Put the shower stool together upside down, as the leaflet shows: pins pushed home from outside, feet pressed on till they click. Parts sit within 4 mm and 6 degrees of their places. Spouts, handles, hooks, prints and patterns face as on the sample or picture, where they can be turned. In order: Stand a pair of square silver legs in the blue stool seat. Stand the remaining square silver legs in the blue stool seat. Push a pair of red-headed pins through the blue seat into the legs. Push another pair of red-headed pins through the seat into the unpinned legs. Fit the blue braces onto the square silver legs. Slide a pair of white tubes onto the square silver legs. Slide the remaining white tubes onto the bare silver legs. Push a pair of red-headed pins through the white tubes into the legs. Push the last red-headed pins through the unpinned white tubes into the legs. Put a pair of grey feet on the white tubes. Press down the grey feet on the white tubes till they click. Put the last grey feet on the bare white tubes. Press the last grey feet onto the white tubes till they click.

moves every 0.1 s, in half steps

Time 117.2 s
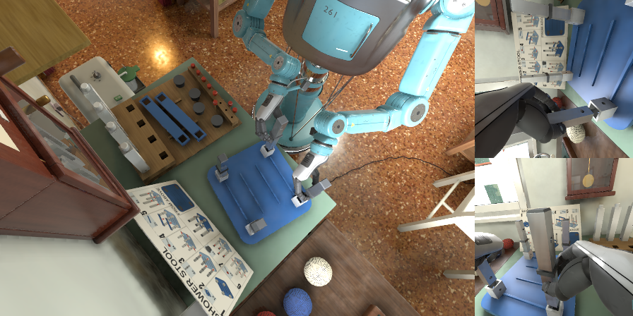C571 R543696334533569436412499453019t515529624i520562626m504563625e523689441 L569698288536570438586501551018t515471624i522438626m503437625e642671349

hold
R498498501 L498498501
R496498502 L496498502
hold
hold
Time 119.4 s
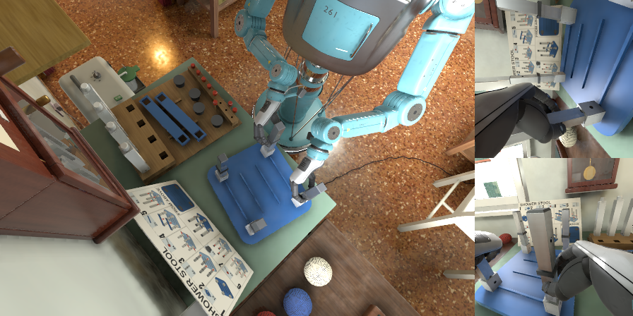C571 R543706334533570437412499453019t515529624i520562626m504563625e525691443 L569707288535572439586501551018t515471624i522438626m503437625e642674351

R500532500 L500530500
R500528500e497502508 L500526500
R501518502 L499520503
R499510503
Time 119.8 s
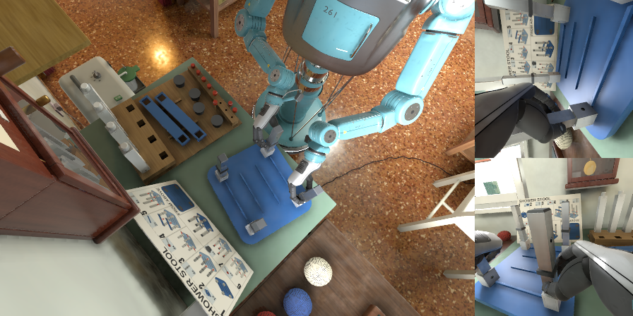C571 R543712334533570437412499453019t515529624i520562626m504563625e525691444 L569713288534572439586501551018t515471624i522438626m503437625e641675353

L500502500
hold
R500500500
hold
L500498500
Rt504522493i500484494m499494498
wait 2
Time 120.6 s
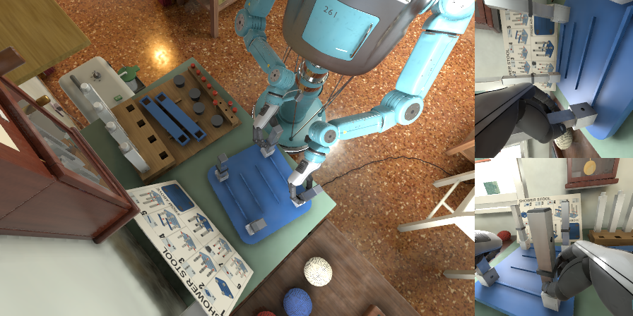C571 R543712334533570437412499453019t515529624i521562626m503563625e525691445 L569713288534572439586501551018t515471624i522438626m503437625e641675353

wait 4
R500500500t502516495i500489496m500496498 L500500500t502484495i498512496m501505498
Rt500505499i500497499m500499500 Lt501495499i499503499m500501500
Rt500499500i500501500m500501500 L498502501t500501500i500499500m500499500
Rt500499500i499501500m500501500 Lt500501500i501499500m500499500
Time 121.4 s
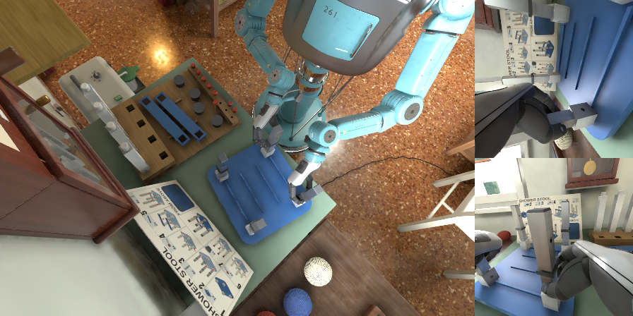C571 R543712334533570437412499453021t515528624i521563626m503564625e525691445 L569713288534572439586501551021t515472624i521437626m504436625e641675353

Rt500498500i500502500m500502500 Lt500501500i501498500m500498500
Rt500498500i500502500m500503500 Lt500502500i500498500m500497500
Rt500494500i500508500m500506500 Lt500506500i500492500m500494500
Rt500492500i500510500m501508500 Lt500509500i500490500m500492500
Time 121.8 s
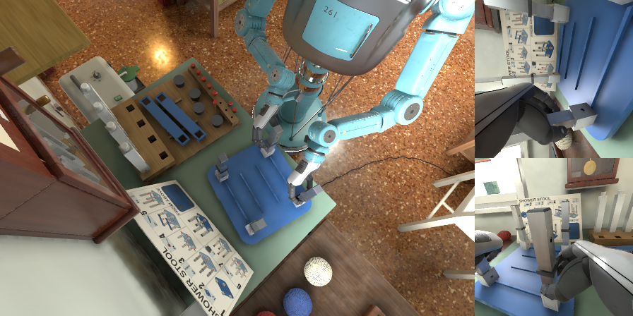C571 R543712334533570437412499453031t515523624i521569626m503569625e525691445 L568713288534572439586501551031t515477624i522431626m504431625e641675353

Rt500494500i500507500 Lt500506500i499492499
Rm501504500 Lt500502500
Li499499500
hold
Lm501499500
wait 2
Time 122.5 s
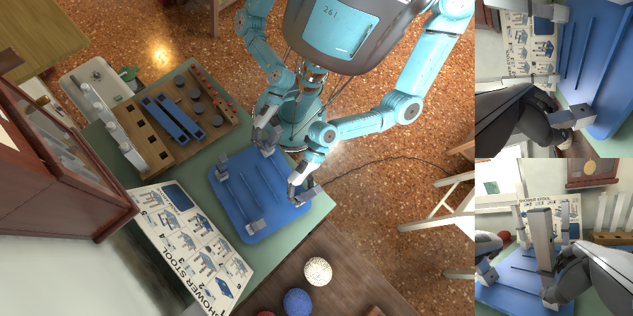C571 R543712334533570437412499453040t515519624i521574626m504574625e525691445 L568713288534572439586501551040t515481624i521425626m504426625e641675353

R498500501
hold
L501498502
R499496503 L499496503
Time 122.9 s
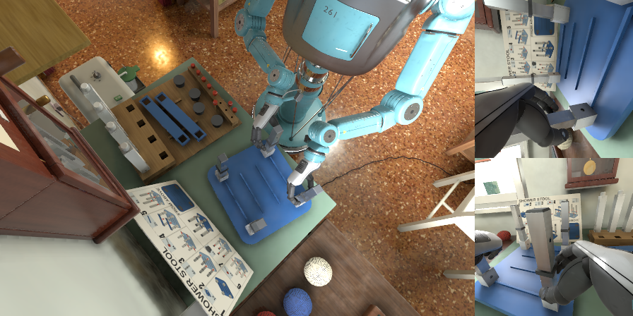C571 R542712334533570437412499453040t515519624i521574626m504574625e525691445 L568713288534572439586501551040t515481624i521425626m505425625e641675353

R494486512 L494486512
R488476521 L488472521
R483468530503498505500 L484462532503506501500
R483466535506496513500 L483458539504512500500
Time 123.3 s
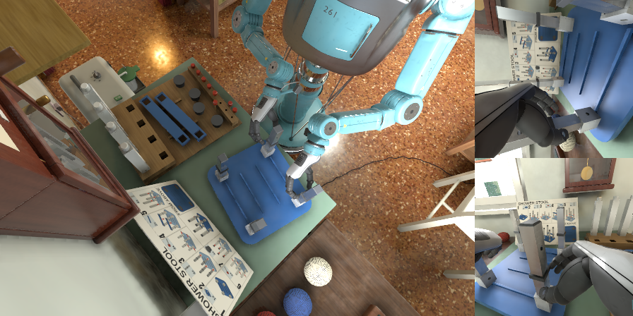C571 R540706339532572438412497452040t515519624i521574626m504574625e522691447 L566707293532572439588501548040t515481624i521425626m505425625e641675353

R483472535510494522500 L492460548506518499500
R483484535514492529500 L502462559509522500500
R482496537517490530500e466486508 L510464571509526500500
R482502542517490530500 L510462582509526500500
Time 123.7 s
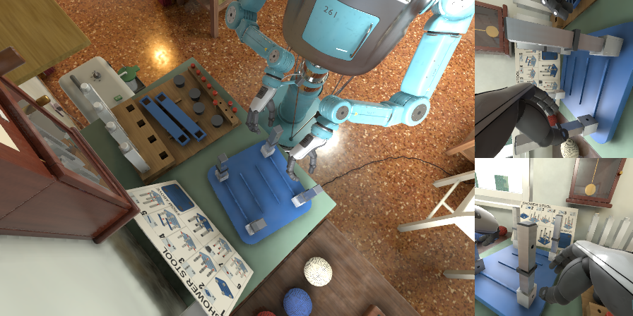C571 R536704347520582447417485446040t515519624i521574626m504574625e516689450 L566698306522576438595499533040t515481624i521425626m505425625e647676352

R477508544518490529500 L512464590510524497500
R478512546518490529500 L513462596510524497500
R478514546518490529500 L510464599510524497500e515500499
R478514546520490528500 L506466599510522497500
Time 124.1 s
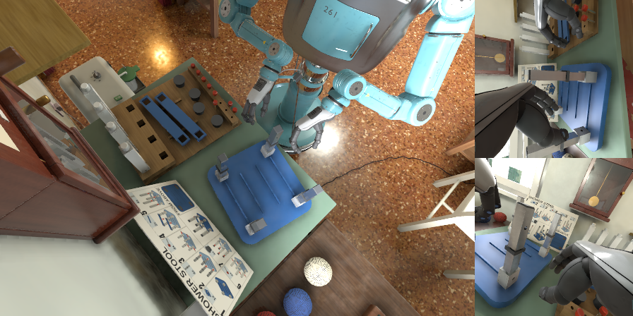C571 R530707358505591459425476438040t515519624i521574626m504574625e510686454 L568691327512579440599496515040t515481624i521425626m505425625e652677353

R478514546520490528500 L498464597509522496500
R478512542520490528500 L490466594509522496500
R482508536521490525500e476484505 L484468581509520496500
R485502529519492520500 L480472565507516497500
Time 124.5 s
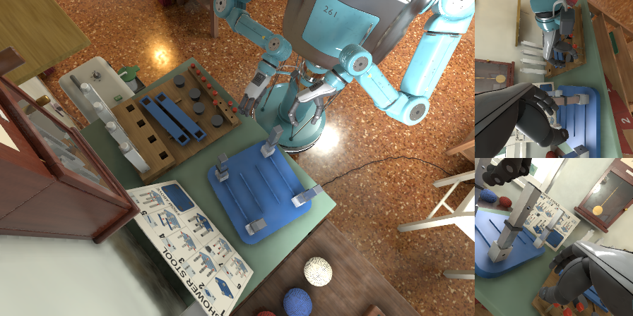C571 R526709366489596473435472429040t515519624i521574626m504574625e506683457 L565684345506582444600493500040t515481624i521425626m505425625e647677353

R490500520514494515500 L481480544505512497500
R493500512510496511500 L484488528504508498500
L491494513
hold
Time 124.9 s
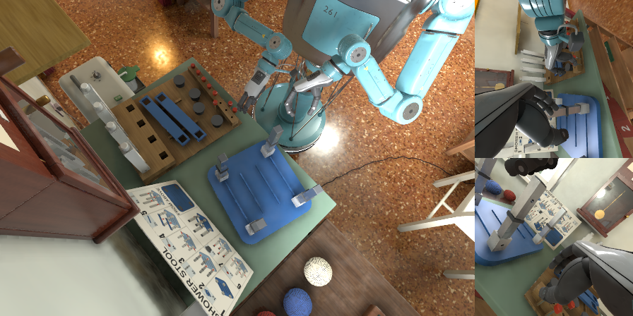C571 R524709369484596478439472426040t515519624i521574626m504574625e504682457 L563682350504583445600492495040t515481624i521425626m505425625e642676354

R500500500
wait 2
Lt500501500i500498500m500501500
Lt500509502i499490502m500511494
Lt500520502i497479501m500525477
Lt500526499i495474498m501529458
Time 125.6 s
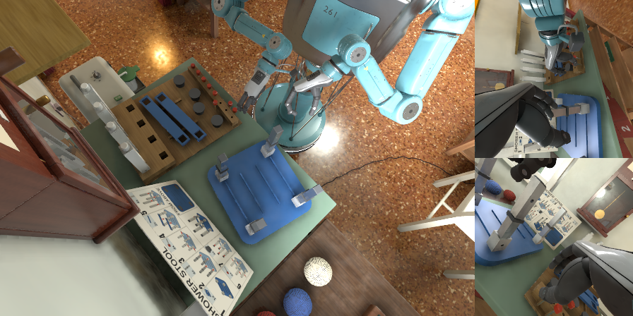C571 R524709369484596478438473426040t515519624i521574626m504574625e504682457 L563682350504583445600492495048t515490626i520414628m503439617e641676354

Lt500522497i495480496m503518461
Lm501506477
Lm500502492
Li500499500m500500495
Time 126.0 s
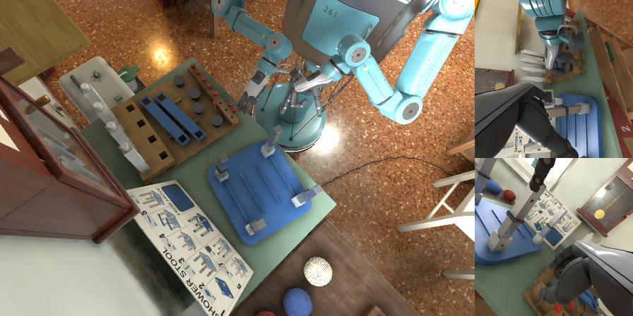C571 R524709369484596478438473426040t515519624i521574626m504574625e504682457 L563682350504583445600492495070t515511623i515395624m506457578e641676354

hold
Lm500499497
Rt500497501i499505501m500496498
Rt500488501i498515501m500483487
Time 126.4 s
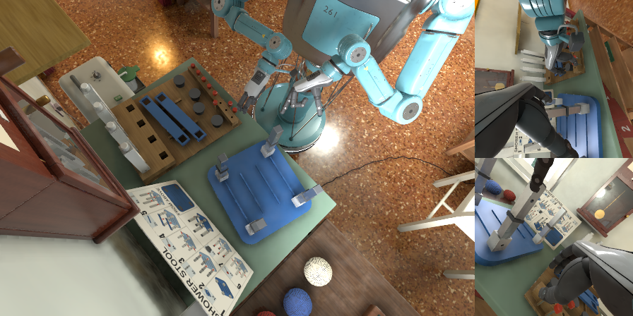C571 R524709369484596478438473426042t515517625i521577627m504572624e504682457 L563682350504583445600492495071t515512623i515394624m506456574e641676354

Rt500477501i496524500m501471468
Rt500474498i495524497m502476459
Rt500481497i496516496m502488465
Rm501497485
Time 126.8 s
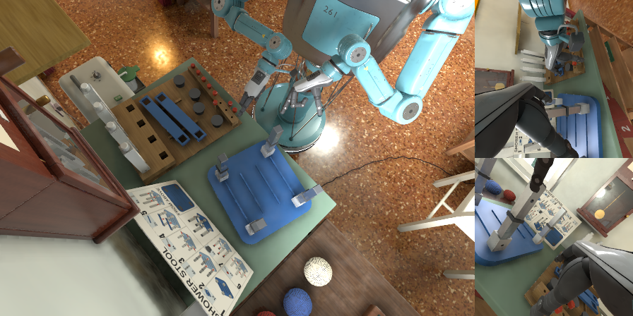C571 R524709369484596478438473426067t515490624i516601625m506544579e504682457 L563682350504583445600492495071t515512623i515394624m506456574e641676354

Rm500499493
Rm500500496
hold
hold
hold
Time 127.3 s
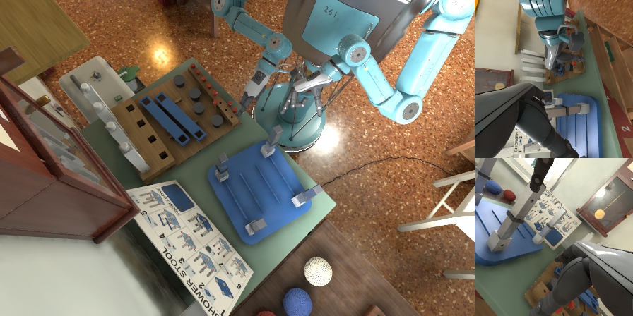C571 R524709369484596478438473426069t515488623i515601625m506544574e504682457 L563682350504583445600492495071t515512623i515394624m506456574e641676354

R494500505504498505500t501502501i500502500 L493502503500502500500t500499500i500501500
R488498512509498509500t501505502i500501500 L487506506500504500500t500496501i500504501
R483498515510498511500t500504501 L481506507498504501500t500484504i500515504m500500498
R481500516511498510500t500501500i500497500 L481508507498504501500t500494501i500505501m501500500
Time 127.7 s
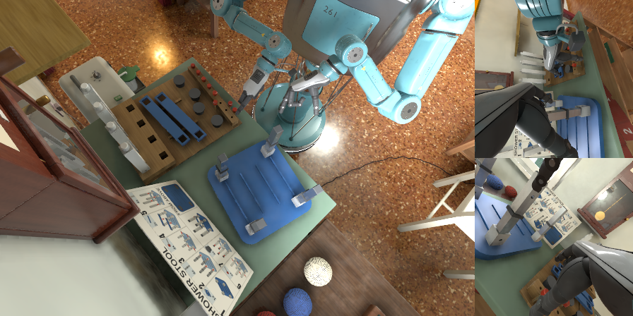C571 R522709371479596482441473424066t515492624i515602625m506544574e503681457 L560682351502583445599493493063t515507624i515400625m506456574e640676354

R477502518512496512500t500502500 L480508510498504501500t500495501i500506501m501500500
R477502518512496512500t500507502i500494502m500500499 L480508510500506500500t500504499i500496499m500500501
R477502516512498512500t500503500i500498500m500499500 L480506510500506500500t500500499i500497498
R477502516512498512500t500504500i500495500m500500501 L480508510498504501500t500499499
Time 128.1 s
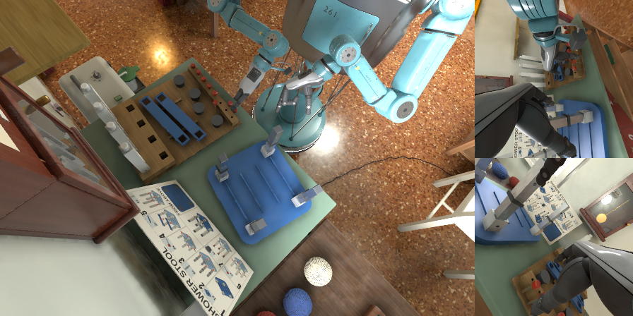C571 R517709375472595490444475421059t515496625i515597626m506544574e500679458 L556684353500583444599493490058t515504625i515404627m506456574e638676355

R475504517512496512500i500498499m500500501 L480508510498504501500i500500499
R476504518513496509500t500503500i500497500 L480508510498506501500t500497500i500504500
R474504519513498509500t500503500i500496500 L480508510498506501500t500495500i500505500
R474504519512498512500t500503500i500495500e484486503 L480508510498504501500
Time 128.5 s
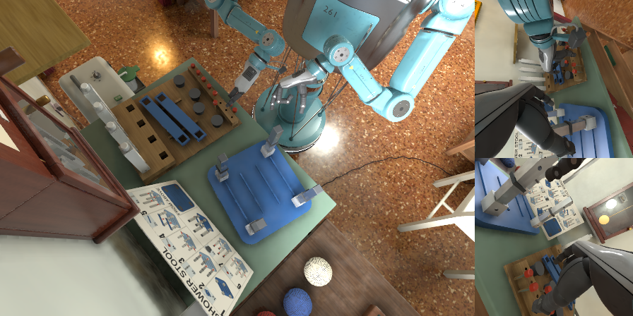C571 R511710379464593498448479417054t516499625i515592626m506543575e497677459 L552686355498582443599493486053t515500625i515407626m506456574e635677356

R475504517512498512500t500503500i500496500e484484503 L480508510500504500500t500496500i500504500
R473504518512498512500t500505500i500496500e487486504 L480508510500506500500t500496500i500505500
R474506519514496511500t500503500i500495500 L481508511498506501500t500496500
R474508519514496511500t500505500 L483508510498504501500t500496500i500504500
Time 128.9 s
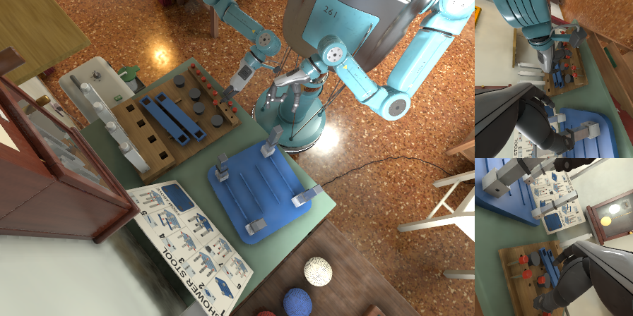C571 R505711383456590506452482414046t516504625i515587626m506543575e494674461 L548687357496582442598493483045t515495625i515413626m506456574e633677357

R475506517513498509500i500496500 L481508511498504501500t500496500i500505500
R474508519514498511500t500505500i500495500 L481508511498506501500t500496500
R474508519514498511500t500508500 L482508509498506501500i500505500
R474508519512496512500t500502500i500497500m500500499 L482508509498506501500t500494500i500505500
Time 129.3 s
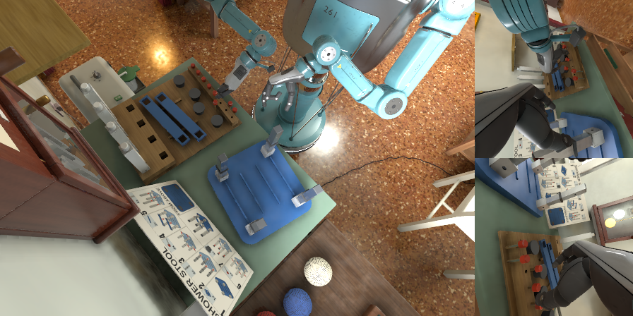C571 R500712387450585514454487412038t516510625i516581626m506543575e492672462 L544689359493581441598493479038t515490625i515418626m506456574e631677359

R476508520512496512500t500509499i500489499m500500497 L481508511t500497500i500505500
R476508520514498511500t500501500i500496500m500500499 L481508511500504500500t500495500i500505500
R476508520513498509500t500503500i500496500m500500501 L481508511498506501500i500505500
R478508519513496509500t500504500i500497500 L482508509498506501500t500494500i500505500
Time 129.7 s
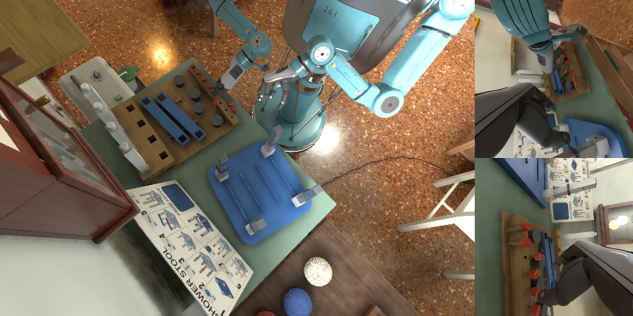C571 R494714392443579520457492410030t516514625i515575625m506543573e491670464 L539691361491580441597493476030t515485625i516424626m506456574e628677360

R479508521514496511500 L483508510498506501500t500496500i500505500
R478508519514498511500t500505500i500495500 L483508510t500496500i500505500
R482506518513498509500t500505500 L485508510498504501500t500496500
R487506515510498506500t499505500 L487506506t500495500
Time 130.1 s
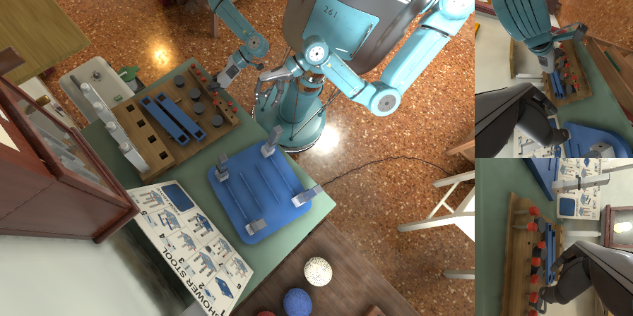C571 R490715396437573527460498409022t516520625i516570625m506543574e490669466 L536692363489579440596493473022t515480625i516430626m506456574e626677361

R493504508506498504500t499505500 L493504503t500495500
Rt500505499i500494499m500500499 L496500502501502502500t500495499i500506499
R500500500t500502500i499500500m500501500 L500500500t500498500i500501500
Rm500500501
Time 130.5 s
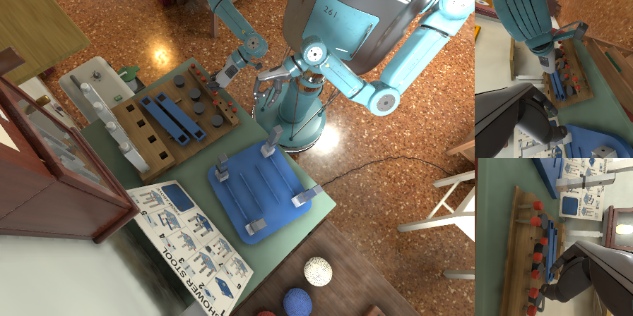C571 R489715397435571528461500408015t515525624i516566625m506544574e489668466 L535693364488579441596494472015t515475624i516433625m506456574e626677361

Rm500500501
hold
hold
R500510500
R500520500
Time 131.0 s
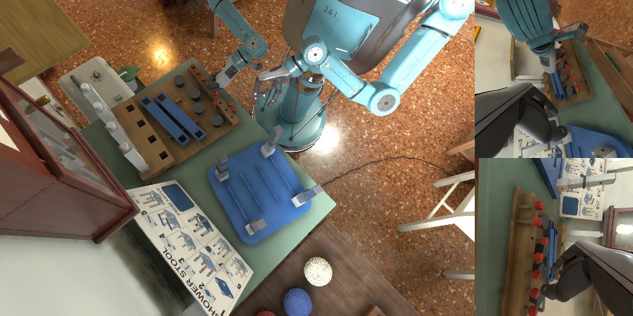C571 R489717397435571528460500408017t515525625i515569625m506544575e490668466 L535693364487579441596494472016t515475625i516432626m506456574e626677361

R500526500
R500526500
R500524500e503504496
R500520500e502502495
